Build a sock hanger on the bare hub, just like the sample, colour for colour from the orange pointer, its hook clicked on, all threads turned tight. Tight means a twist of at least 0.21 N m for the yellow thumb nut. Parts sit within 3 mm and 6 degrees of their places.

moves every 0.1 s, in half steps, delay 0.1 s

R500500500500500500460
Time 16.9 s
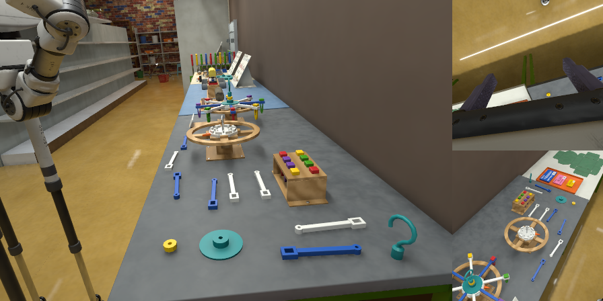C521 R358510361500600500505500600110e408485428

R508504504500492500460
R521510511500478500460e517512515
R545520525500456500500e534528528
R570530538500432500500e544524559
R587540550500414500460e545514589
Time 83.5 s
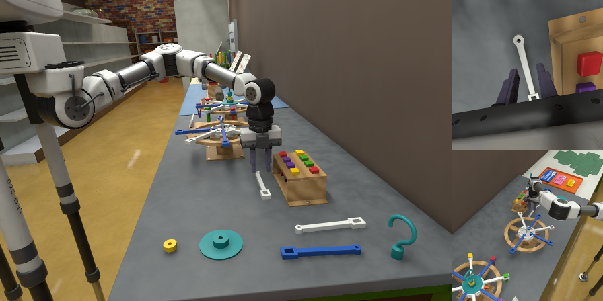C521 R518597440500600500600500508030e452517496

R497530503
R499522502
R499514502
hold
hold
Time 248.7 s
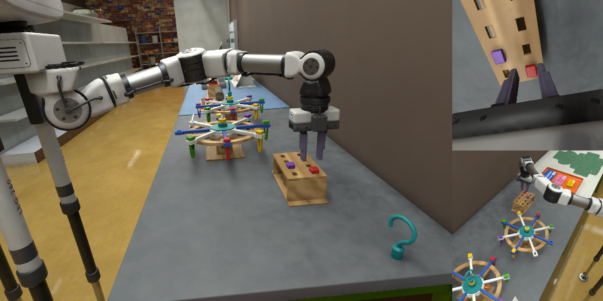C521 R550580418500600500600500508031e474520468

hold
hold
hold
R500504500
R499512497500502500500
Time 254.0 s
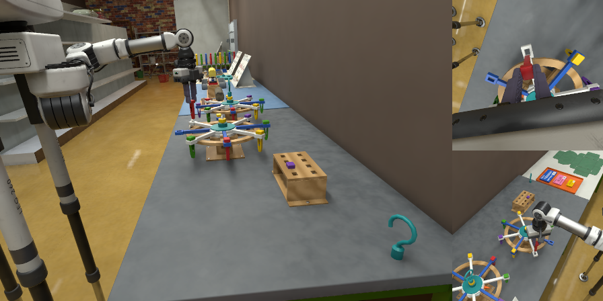C521 R461560527501600500566500575019e372511513

Re499510502
R500500500
hold
hold
R503500497500498500500
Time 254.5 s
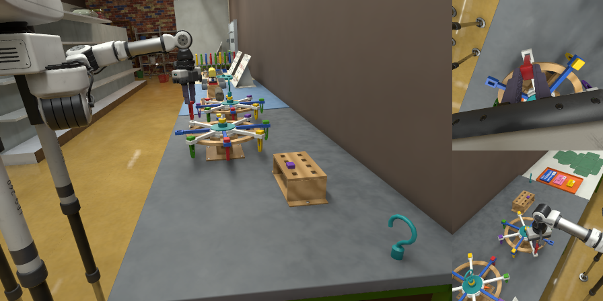C521 R460561528501600500566500575019e371513513

R506502496
R504502495
R501502498
R500506500
R500510500
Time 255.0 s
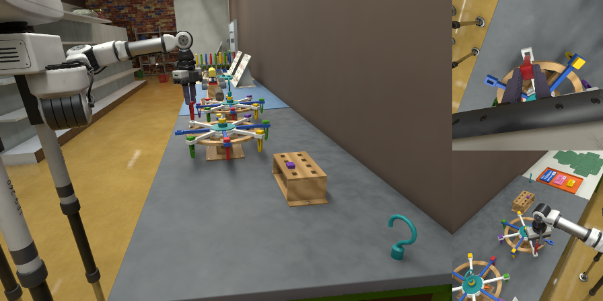C521 R460561528501600500566500575019e372513513

R501512498
R500510500
R500510500
R500512500
R500512500
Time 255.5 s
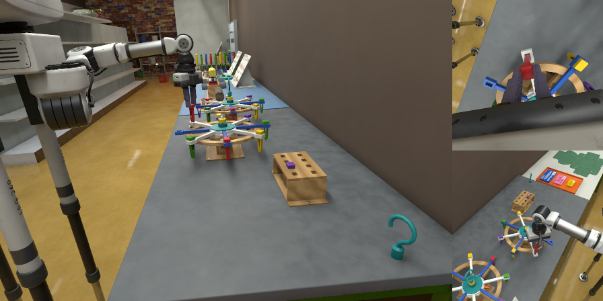C521 R460564527500600500566500575019e371514513

R500512500
R500512500
R500512500
R500512500
R500512500
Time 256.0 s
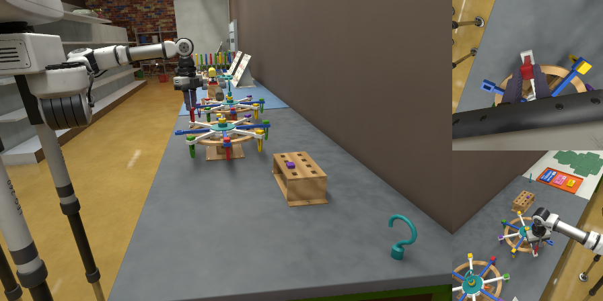C521 R460568527501600500566500575019e371516514

R500510500
R500510500
R500512500
R502512501
R502512501
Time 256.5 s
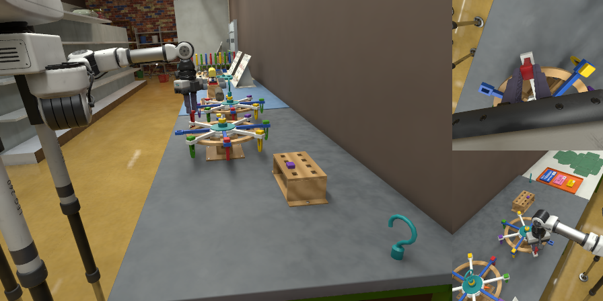C521 R460571527501600500566500575019e371517514

R500512500
R500512500
R500510500
R500510500
R500512500
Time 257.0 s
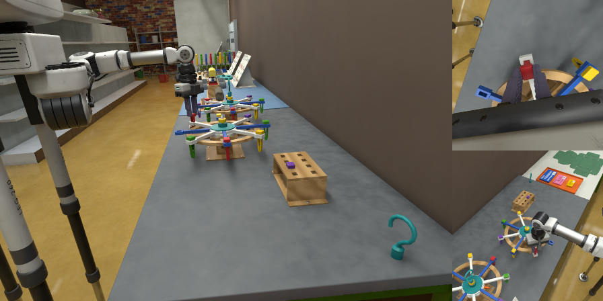C521 R460573527501600500566500575019e371518514

R500512500
R500512500
R500512500
R500512500
R500510500
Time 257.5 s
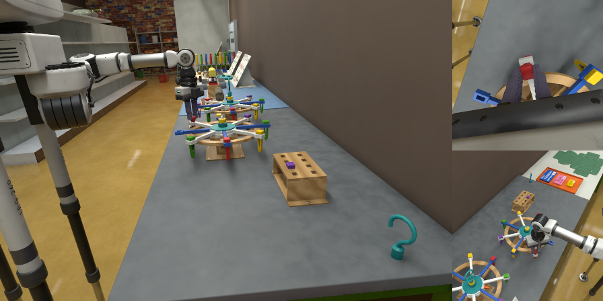C521 R460577527501600500566500575019e371520515

R500510500
R500510500
R500510500
hold
R500500500
hold
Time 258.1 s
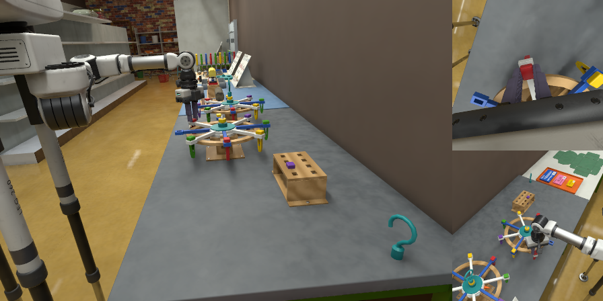C521 R460579527501600500566500575019e371521515

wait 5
R497500497500498500500
R496500494500496500500
R496500494500494500500
R496500494
hold
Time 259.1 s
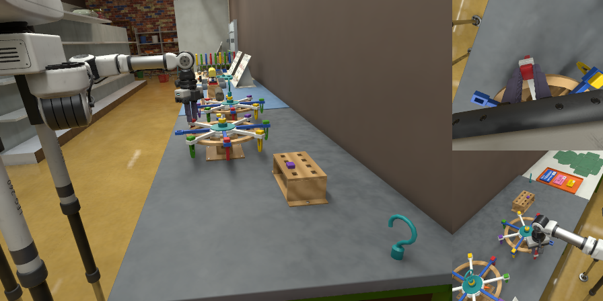C521 R460579527501600500564499577019e370520515

hold
hold
R500500500499500502512
hold
hold
hold
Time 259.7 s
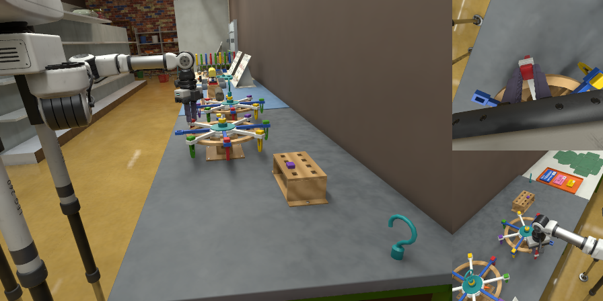C521 R459579526500600500563500578019e370520515

hold
hold
R500496500
R501488498
R508476490500502500500
R522462472500506500500
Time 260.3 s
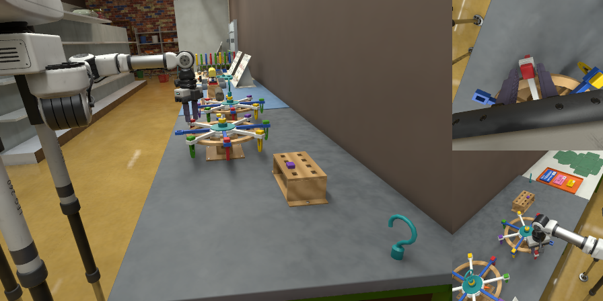C521 R459578526500600500563500578031e370520514

R540456450500512500500
R558460429500516500500
R571466414500520500500
R577472403500522500500
R577478401500524500500
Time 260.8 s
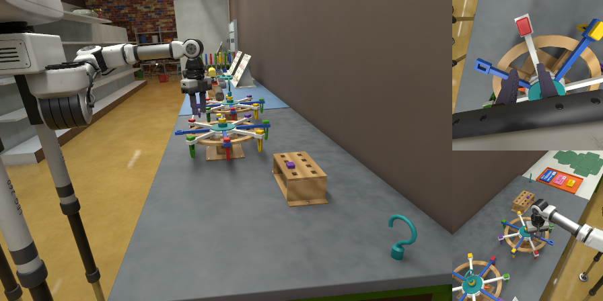C521 R471568512500600500572500570031e381513515

R577488401498524499500e592494501
R579500402498522499500e597502499
R579510402500522500500e601504494
R579518402501522498500
R578522400501524498500
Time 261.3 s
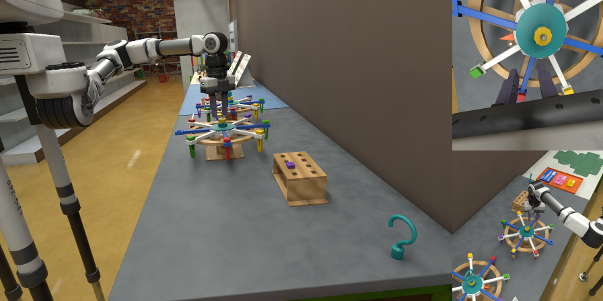C521 R491566485499600500585501553031e406511515

R577524401500524500500
R577522401498522499500
R577522401498522499500
R577524401500522500500
R577524401501522498500e601522443
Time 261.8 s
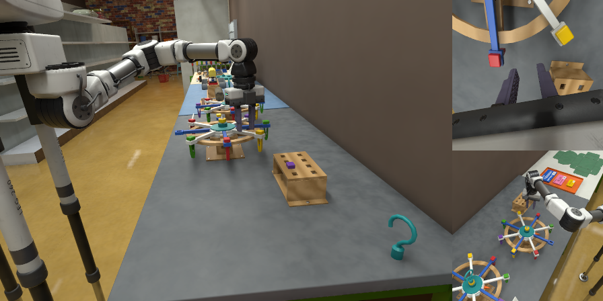C521 R511571459499600500594501534031e435513506

R577524401501522498500
R576524405500522500500
R573524408500522500500
R563522420499520497500
R544516443499514497500
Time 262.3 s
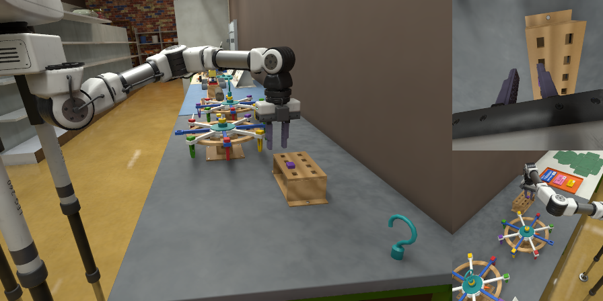C521 R531578434499600500599501515031e460518488

R525510468
R513504487500502500500
hold
hold
hold
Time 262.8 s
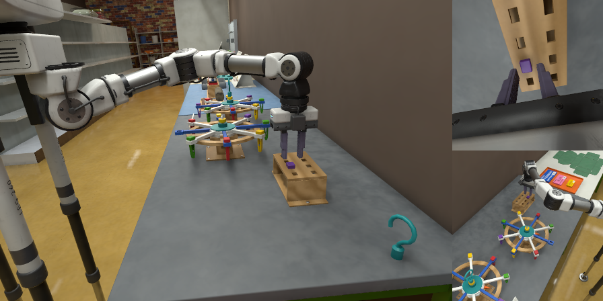C521 R538580425499600500600501508031e467520480

hold
R498506499501502498500
R498512499
R498522499
R496526499500502500500
R496524499
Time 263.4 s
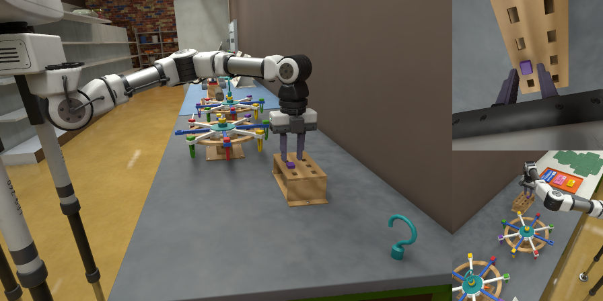C521 R538583425500600500600500507031e467521480

R498516499
R500508500
hold
hold
R500500500501500498469
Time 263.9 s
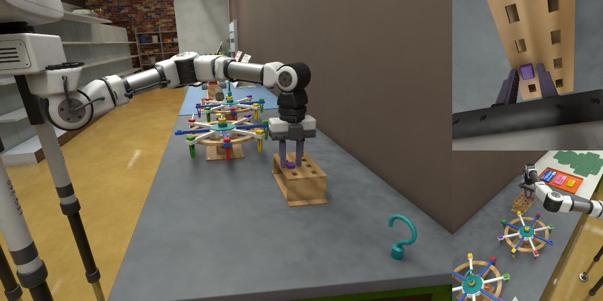C521 R537586425500600500600500506031e467523481

hold
R499500502500500500500
hold
R500500500
hold
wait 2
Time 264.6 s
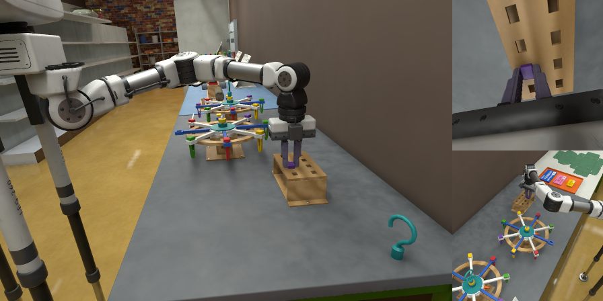C521 R537586425501600500600499506019e467523481

R500490500
R500476500
R500454500
R500440500
R500428500
R500424500
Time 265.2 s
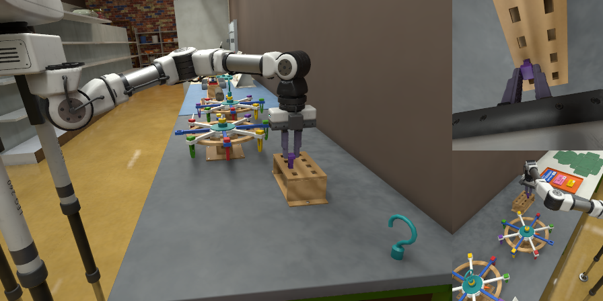C521 R537578425501600500600499506019e466519480

R497422501
R494426506500504500500
R477436518500512500500
R459448535500520500500e465484537
R435464554499532502500
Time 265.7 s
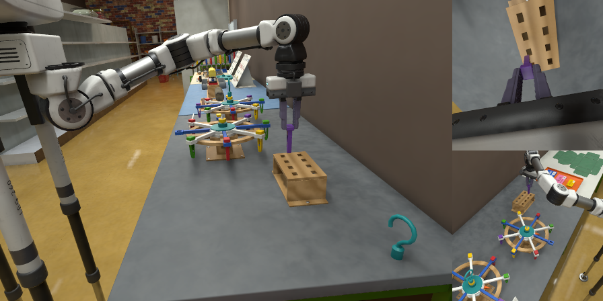C521 R535559427501600501600499502019e463509480

R417478571499544502500
R406486580500548500500
R401490583500550500500
R401494583499550502500
R401498583501550503500
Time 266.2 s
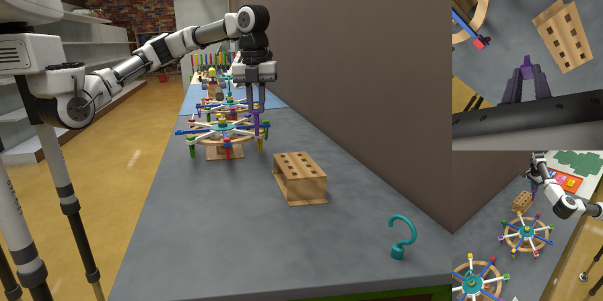C521 R514552444502600500594498465019e443509499

R401502583501550503500
R401504583501550503500e380510549
R402508583499550502500e372500537
R401510583501550503500e367498527
R401514583502550501500e366506516
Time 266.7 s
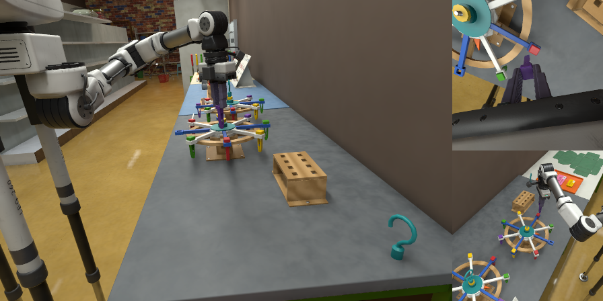C521 R488553466501600500569499428019e413512514

R403516581502550501500e363508507
R403518581499550502500e366514497
R403520581499550502500e372514487
R409522575501546503500e381506477
R421522564501540503500e399502473
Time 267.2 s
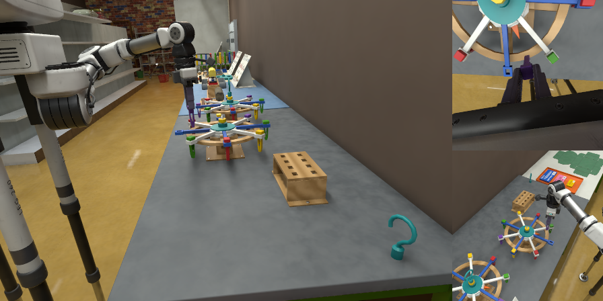C521 R463557488501600500530499405019e377515515

R446518543501528503500e435508480
R468514525500516500500e465516490
R488508511
hold
hold
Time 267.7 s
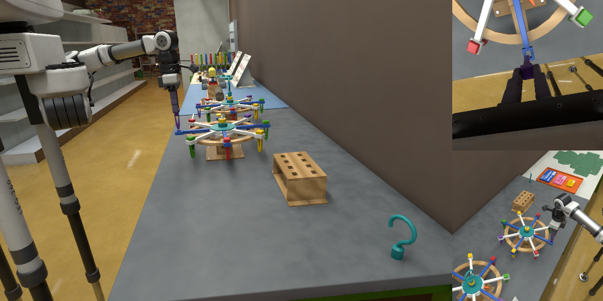C521 R450561498501600500508500400019e361518511

hold
R503500499501500503500
R506500496
R506502496
hold
R501504498
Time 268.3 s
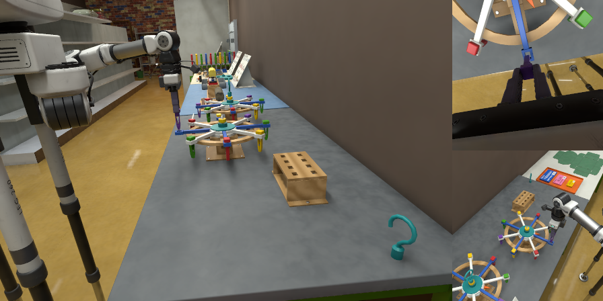C521 R451562497500600500508500400019e363517511

R500508500
R500510500
R500512500
R500512500
R500512500
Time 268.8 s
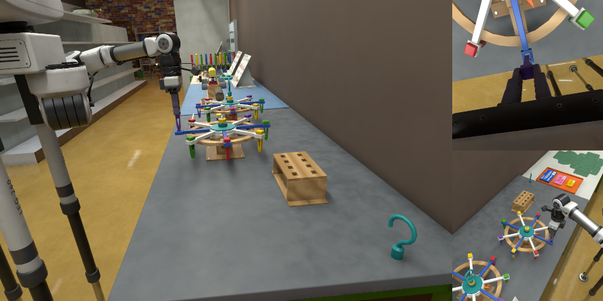C521 R451564497500600500508500400019e363518512

R500512500
R500512500
R500510500
R500510500
R500512500
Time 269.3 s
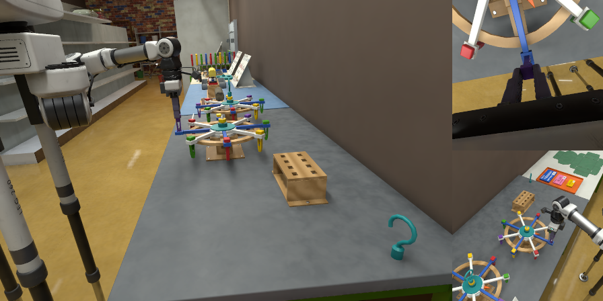C521 R451567497500600500508500400019e363519512

R500512500
R500512500
R500512500
R500510500
R500510500
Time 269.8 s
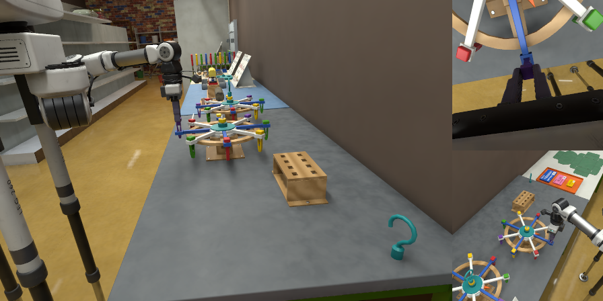C521 R451570497500600500508500400019e363521512

R500512500
R500512500
R500512500
R500512500
R500512500
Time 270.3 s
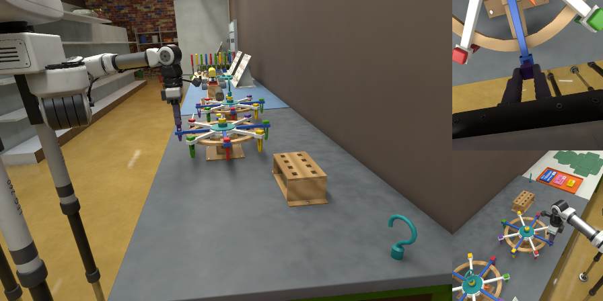C521 R451573497500600500508500400019e362522512

R500510500
R502512501
R502512501
R502512501
R502512501
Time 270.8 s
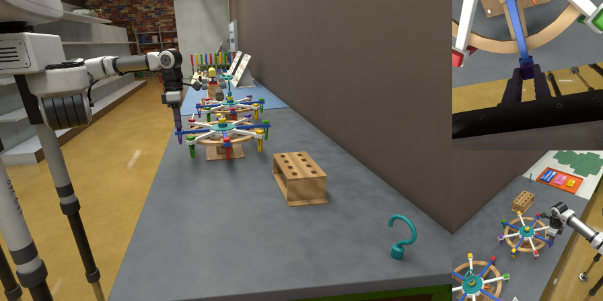C521 R451576497500600500508500400019e362524513

R502512501
R502512501
R502510501
R502508501
R500500500
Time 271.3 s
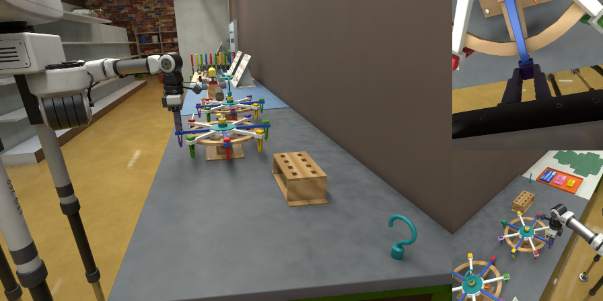C521 R451579497500600500508500400019e362525513

hold
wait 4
R502500501
R503500499
R501500496500498500500
R502500494
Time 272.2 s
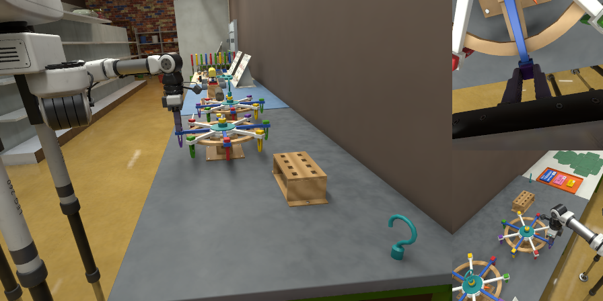C521 R451579497500600500508500400019e362525513

R502500494500496500500
R502500494
hold
hold
R503500499498500499512
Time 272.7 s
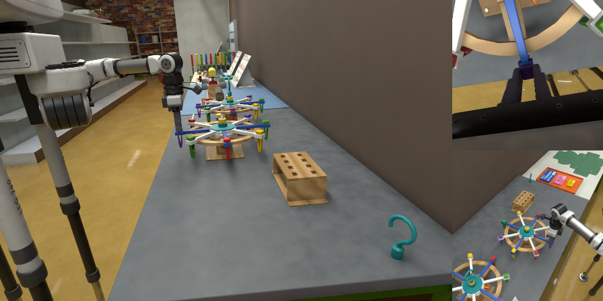C521 R451579496499600500511501401019e363524513

hold
hold
hold
hold
hold
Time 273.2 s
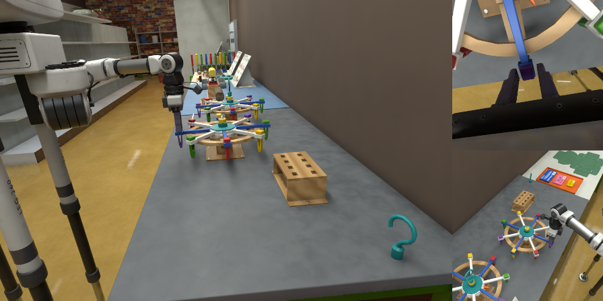C521 R451579496500600500511500401031e363525513

hold
R500492500
R498482499
R498474499
R500472500
R500480500
R500492500
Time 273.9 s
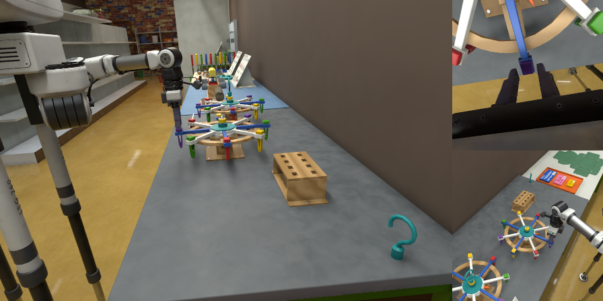C521 R451574496500600500511500401031e363522513

R500498500
hold
hold
B501497498
B504490493
B508481487
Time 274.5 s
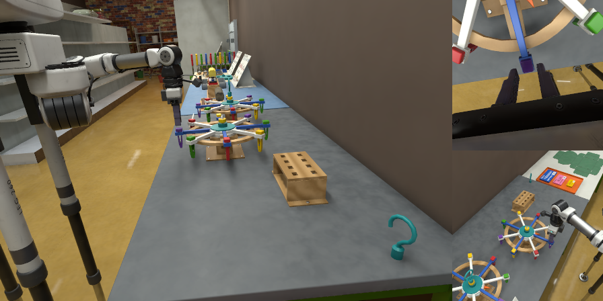C521 R451573496500600500511500401031e363522512

B511473481
B513467477
B515463475
B516462474
B515463474
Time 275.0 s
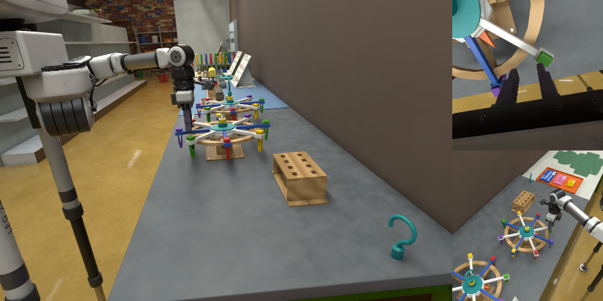C521 R465573475500600500504500400031e378522497

B513467476
B511473481
B508480486
B505488492
hold
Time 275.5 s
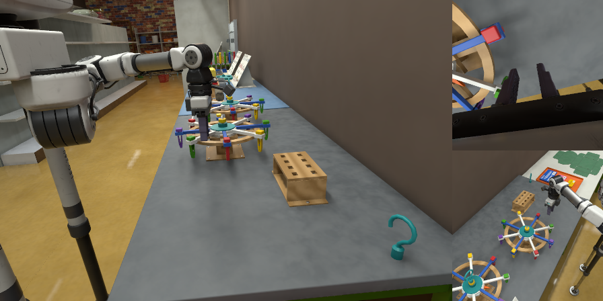C521 R479573449499600500496500400031e394522479

hold
hold
hold
hold
hold
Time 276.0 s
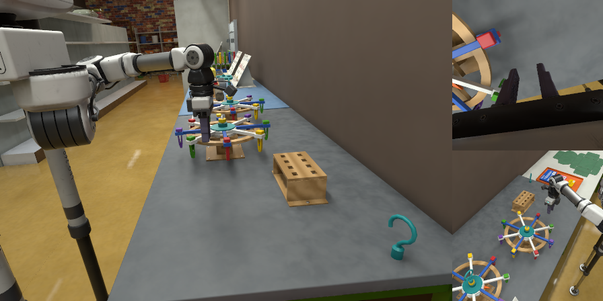C521 R480573448500600500495500400031e395522478

hold
R515498486500504500511
R531494471500510500500
R556492447500520500500
R578490426500528500500
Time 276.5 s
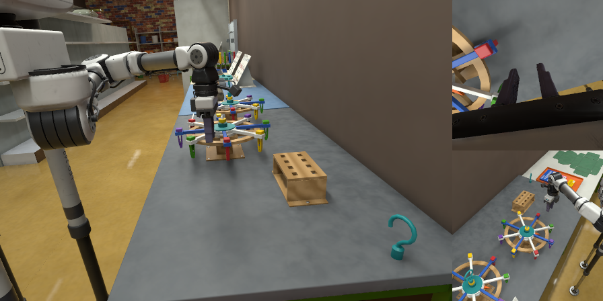C521 R484572444500600500490500400031e399521478

R592490412500532500500
R595490407500534500500
R595494407500534500500
R595496407500534500500
R597500407498534498500
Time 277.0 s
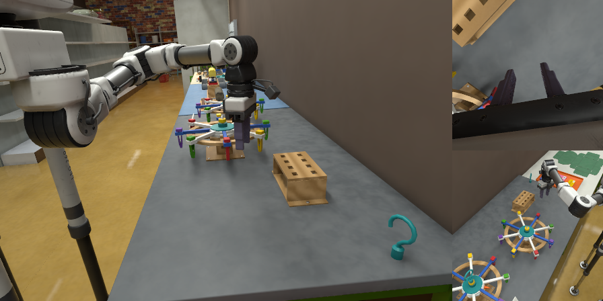C521 R508570421499600500462500408042e433517476

R597502407498534498500
R597506407500534498500
R595508407500534500500
R595510407500534500500
R597514407500534498500
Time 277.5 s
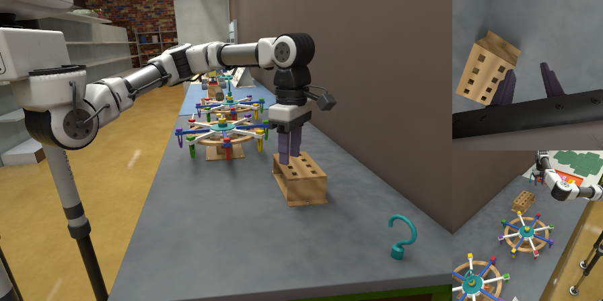C521 R533571396499600500435499424042e466517461

R597516409498534498500
R595520409498532500500
R595520409500532500500
R592522410500534498500
R587522417500532498500
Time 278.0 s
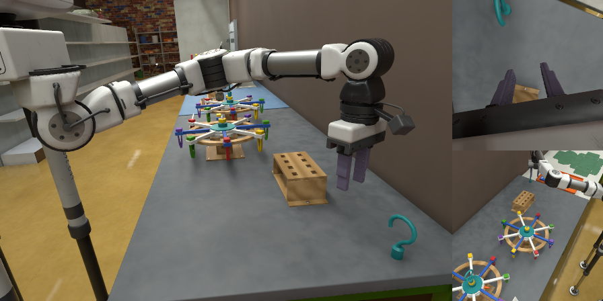C521 R558575371499600500415499447042e490521435

R577524430500526498500
R553522452500518498500
R531518475498510498500
R514510492498504498500
hold
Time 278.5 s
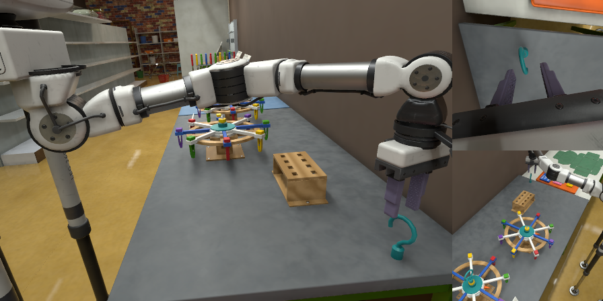C521 R572579357500600500407500463042e500526411

hold
R502500502500500500500
hold
R500500500
R500502500
R502506498
